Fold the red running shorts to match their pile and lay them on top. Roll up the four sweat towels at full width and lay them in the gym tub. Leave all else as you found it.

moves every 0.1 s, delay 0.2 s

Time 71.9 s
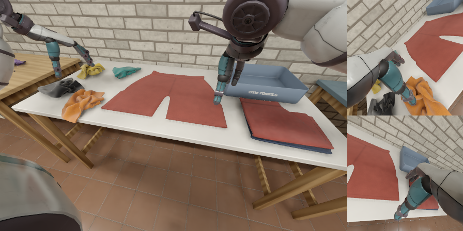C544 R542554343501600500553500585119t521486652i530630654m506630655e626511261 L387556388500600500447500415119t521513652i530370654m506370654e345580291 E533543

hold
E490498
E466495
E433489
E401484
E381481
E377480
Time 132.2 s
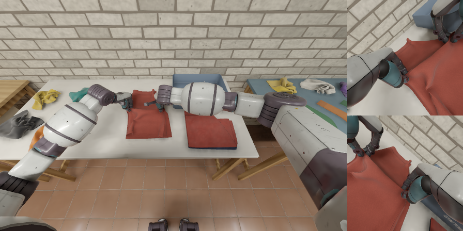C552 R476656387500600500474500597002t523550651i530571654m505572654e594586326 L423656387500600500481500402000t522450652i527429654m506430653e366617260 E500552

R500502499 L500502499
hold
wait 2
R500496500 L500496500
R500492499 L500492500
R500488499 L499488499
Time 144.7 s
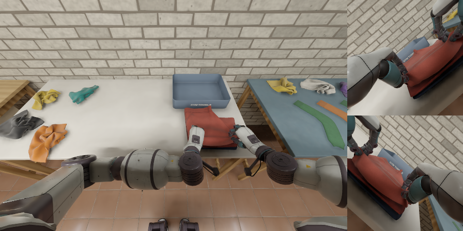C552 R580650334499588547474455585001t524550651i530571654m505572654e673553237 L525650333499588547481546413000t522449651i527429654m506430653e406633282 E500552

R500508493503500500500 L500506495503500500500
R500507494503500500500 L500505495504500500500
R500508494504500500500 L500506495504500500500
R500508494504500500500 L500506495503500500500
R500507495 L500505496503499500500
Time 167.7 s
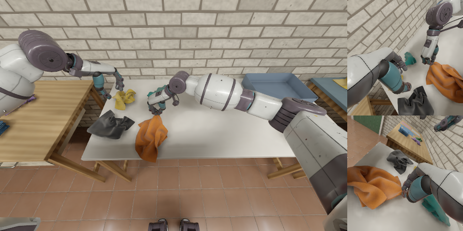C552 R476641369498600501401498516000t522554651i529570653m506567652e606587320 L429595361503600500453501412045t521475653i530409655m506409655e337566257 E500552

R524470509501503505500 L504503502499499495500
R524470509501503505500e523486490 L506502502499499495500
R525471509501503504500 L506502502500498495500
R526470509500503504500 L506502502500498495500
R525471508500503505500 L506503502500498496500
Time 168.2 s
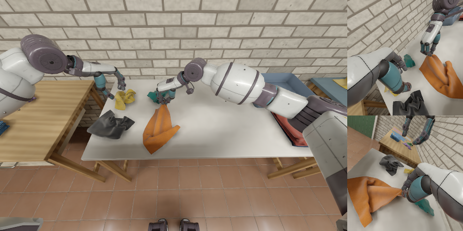C552 R489622375488599504403488522000t522553651i529570653m507567652e621579315 L432596362513599500456505410045t521475653i530409655m506409655e337567256 E500552

R525470508501503505500 L507502503500498495500
R525470507501503504500 L508503503500499495500
R524468507501503504500 L508503502500499495500
R522467506501503505500e518487489 L508503502500498495500
R521467504502503506500 L507502503500498494500
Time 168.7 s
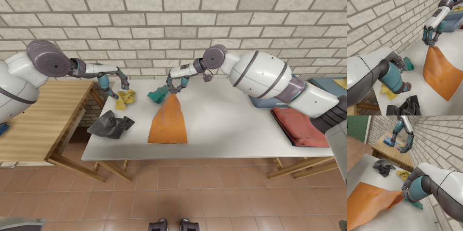C552 R501607379481598506406480527000t522553651i529570653m507567652e630575309 L435597364521598500459509409045t521475653i530409655m506409655e338569256 E500552

R521467504502503506500 L508502503499498493500t500501500i500499500m500499500
R520466504502503507500 L508502503499498493500
R519465503503502508500 L509503503499498492500
R518465502503502508500 L509503504499498492500
R518465502503502507500e513492487 L510503504499498492500t500501500i500499500m500499500
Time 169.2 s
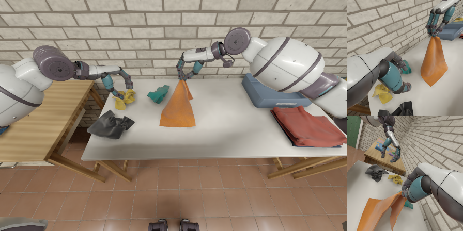C552 R512588382470595511410469531000t522553651i529570653m507567652e639569303 L440598365532595500464513408046t521475653i530409655m506409655e338572256 E500552

R518465503503502507500e512491488 L510503504500498492500
R517466502503502508500e511493488 L511503504500498492500
R515468501502502507500 L511503504499499492500
R513471501502501506500 L510503503499499493500
R511474501502501506500 L509502503500498494500
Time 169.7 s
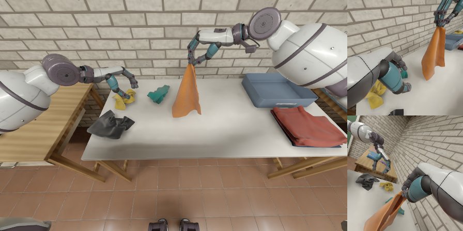C552 R521569384458589517417454532000t522553651i529570653m507567652e646566296 L446599367546589501469517406048t521476653i530408655m506408655e340576256 E500552

R509478501502501505500 L507502503500498495500t500501500m500499500
R508482500502501504500 L506501503500499496500
R506484500501501503500 L505501502499500497500
R504489500501501502500 L505502501499500497500
R503491500501501502500 L503501501500499498500
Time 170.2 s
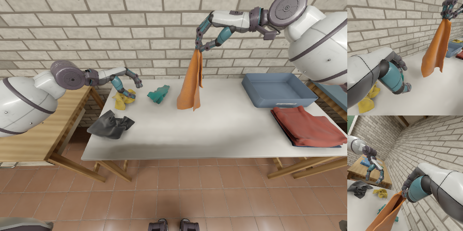C552 R527555384450584521423445532000t522553651i529570653m507567652e649564292 L451600369555584502473519406049t521476653i530407655m506407655e341580257 E500552

hold
hold
R500500500 L500500500
hold
hold
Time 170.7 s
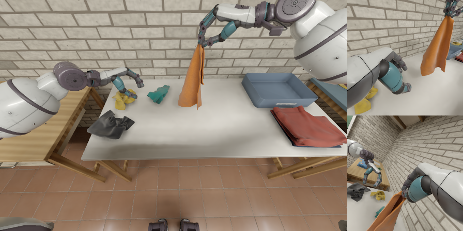C552 R528551384448582523425443533000t522553651i529570653m507567652e650564291 L452600370557582502475519405049t521477653i530407655m506407655e342581257 E500552

hold
hold
hold
hold
hold
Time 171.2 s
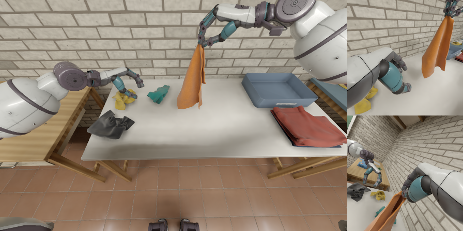C552 R528551384448582523425443533000t522553651i529570653m507567652e650564291 L452601370557582502475519405049t521477653i530407655m506407655e342581257 E500552

hold
hold
hold
hold
hold
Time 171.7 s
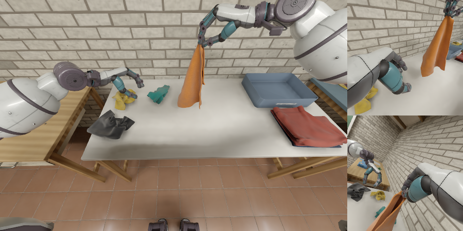C552 R528551384448582523425443533000t522553651i529570653m507567652e650564291 L452601370557582502475519405049t521477653i530407655m506407655e342581257 E500552

hold
hold
hold
hold
hold
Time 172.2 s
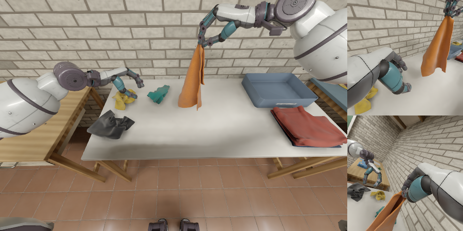C552 R528551384448582523425443533000t522553651i529570653m507567652e650564291 L452601370557582502475519405049t521477653i530407655m506407655e342581257 E500552

hold
hold
hold
hold
hold
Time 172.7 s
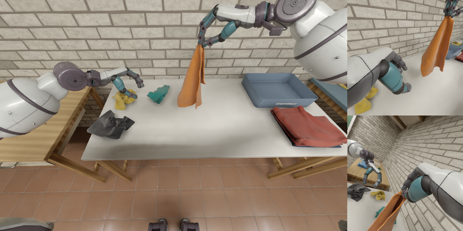C552 R528551384448582523425443533000t522553651i529570653m507567652e650564291 L452601370557582502475519405049t521477653i530407655m506407655e342581257 E500552

hold
hold
hold
hold
hold
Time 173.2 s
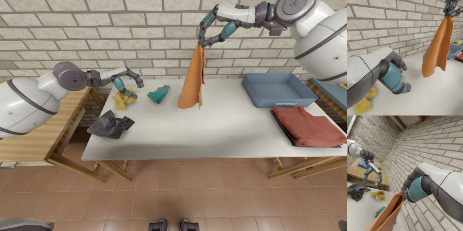C552 R528551384448582523425443533000t522553651i529570653m507567652e650564291 L452601370557582502475519405049t521477653i530407655m506407655e342581257 E500552

hold
hold
hold
hold
hold
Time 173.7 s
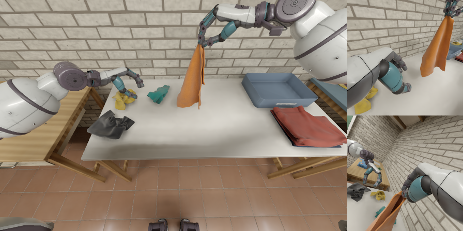C552 R528551384448582523425443533000t522553651i529570653m507567652e650564291 L452601370557582502475519405049t521477653i530407655m506407655e342581257 E500552

hold
hold
hold
hold
hold
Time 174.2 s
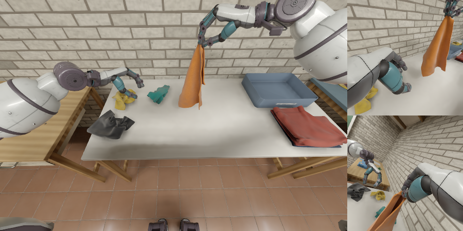C552 R528551384448582523425443533000t522553651i529570653m507567652e650564291 L452601370557582502475519405049t521477653i530407655m506407655e342581257 E500552

hold
hold
hold
hold
hold
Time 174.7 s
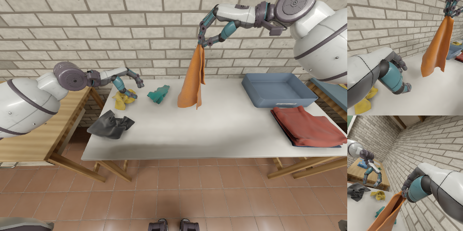C552 R528551384448582523425443533000t522553651i529570653m507567652e650564291 L452601370557582502475519405049t521477653i530407655m506407655e342581257 E500552

hold
hold
hold
hold
hold
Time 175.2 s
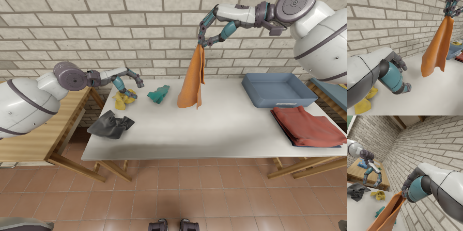C552 R528551384448582523425443533000t522553651i529570653m507567652e650564291 L452601370557582502475519405049t521477653i530407655m506407655e342581257 E500552

hold
R500500500500501500500 L503499499500499499500
R500500499500503500500 L507498498499498498500m500501500
R500500499500506500500e506491494 L511496496499496497500
R500499499500508500500 L515495494499495496500t501499500i500501500
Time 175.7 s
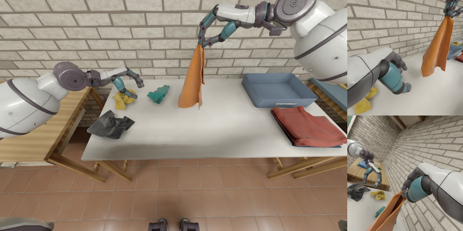C552 R528551384448582523425443533000t522553651i529570653m507567652e650564291 L453600370558582502475519405049t521477653i530407655m506407655e342581257 E500552

R500499498500510500500 L519494492499494495500m500501500
R499499497500511500500 L521494492498492494500t500498500i500502500m500502500e505510502
R499499498501512500500 L523493492498491494500t500496500i500503500
R500499499501512500500 L523493492498492494500t500499500i500502500m500502500
R499500499500512500500 L523493492498492494500t500498500i500502500
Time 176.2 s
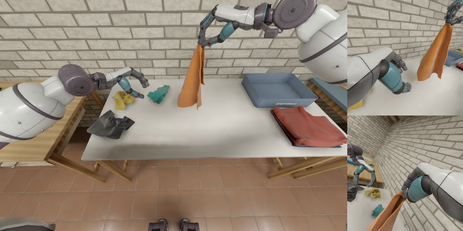C552 R528551384452583530431444545000t522553651i529570653m507567652e654559287 L462598367564577506487519403047t521476653i530409655m506408655e344585258 E500552

R499499498500512500500 L523493492498492494500m500501500
R499499498500512500500 L523493492498492494500m500501500
R499499499501512500500 L523493491498492494500t500499500i500501500m500502500
R499500499501512500500 L524493492498491494500
R499500499500513500500e496503505 L524494492498491494500t500498500i500501500m500502500e523527509
